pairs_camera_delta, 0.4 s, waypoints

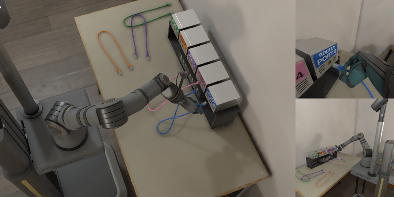R 215 35 1566, 59 10 80, 46 78 -43, 0, tips 14 34 90, 15 47 93, 6 37 53. Base. Camera 2351, 2 -45 -89

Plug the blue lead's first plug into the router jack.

position x=+0 y=+0 z=-1 rotation rx=-0.2 ry=+0.0 rz=-0.1 grip=+1 thumb thumb_x=+6 thumb_y=+26 thumb_z=-23 index index_x=+8 index_y=-28 index_z=-27 | base forward=+0 left=+0 turn_left=+0.0
